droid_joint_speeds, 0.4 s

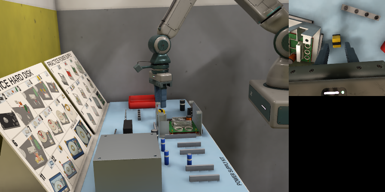R joints 15 38 23 113 -26 33 -4, 524 26 76, 0 0 -100, 50 -87 0, 37. Torso joints 548. Base. Camera 422 1097 369, 15 -96 -24, -99 -14 -3

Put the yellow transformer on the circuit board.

[-0.06, 0.11, -0.08, -0.01, -0.06, -0.12, 0.05, 0.66, 0.000, 0.000, 0.000, 0.000]
